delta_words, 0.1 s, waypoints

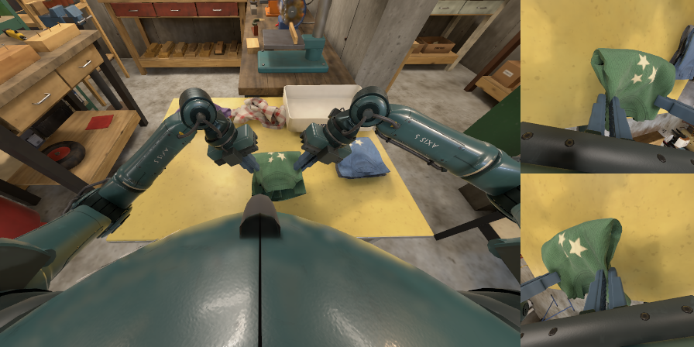R 109 383 299, -46 89 1, 89 46 -2, 6. L -19 382 295, 47 88 2, 88 -47 5, 7. Base. Head 0 54. Camera 1324, 0 81 58, 100 0 0

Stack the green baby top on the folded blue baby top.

R left 1 down 1 tipaway 0 close 3 L left 1 near 1 open 1 B500469500 E500496
